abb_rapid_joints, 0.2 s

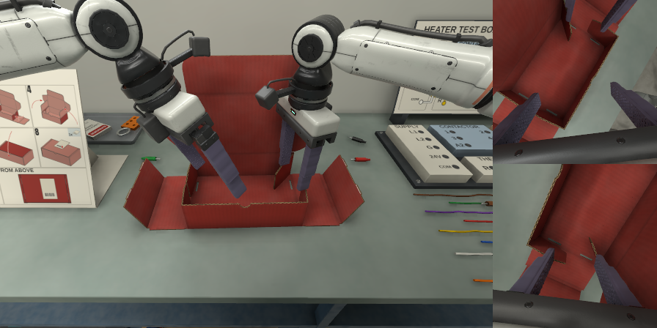R joints 98 23 -91 81 97 -93 -53, 516 -103 85, 1 0 -100, 93 36 1, 71. L joints 104 37 -91 102 109 -75 18, 456 58 137, 5 -36 -93, -74 -64 21, 124. Torso joints 358. Base. Head 0 42. Camera 152 0 434, 74 0 -67, 0 -100 0
T_ROB_R: MoveAbsJ [98.0,23.4,-90.8,81.3,96.5,-93.2,-52.8], vmax, fine, tool0;
T_ROB_R: g_MoveTo 71.4;
T_ROB_L: MoveAbsJ [104.1,37.3,-90.8,102.0,108.9,-74.8,17.6], vmax, fine, tool0;
T_ROB_L: g_MoveTo 123.9;
Set_torso [358.5];
Set_base [0.0,0.0,0.0];
Set_head [0.1,42.1];

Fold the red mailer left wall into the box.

T_ROB_R: MoveAbsJ [97.3,23.1,-91.1,80.7,96.6,-92.9,-53.7], vmax, fine, tool0;
T_ROB_R: g_MoveTo 70.7;
T_ROB_L: MoveAbsJ [106.9,39.9,-93.4,99.2,111.2,-78.3,29.5], vmax, fine, tool0;
